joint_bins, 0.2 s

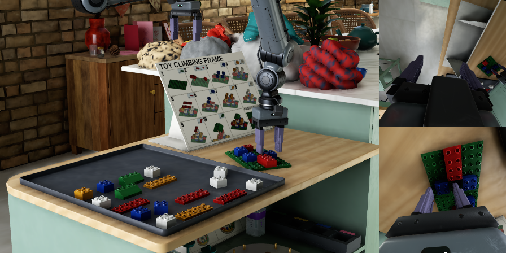R joints 41 35 -94 52 -40 -11 42, 406 -345 38, 0 0 -100, -87 48 0, 48. L joints 23 -6 -13 82 1 -106 13, 546 118 326, 0 0 -100, 0 -100 0, 94. Torso joints 683. Base. Camera -1076 -1389 540, 72 66 -24, 68 -74 0

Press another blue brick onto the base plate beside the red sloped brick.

126 151 125 169 131 114 143 132 128 128 128 128 128 128 128 255 128 128 128 128
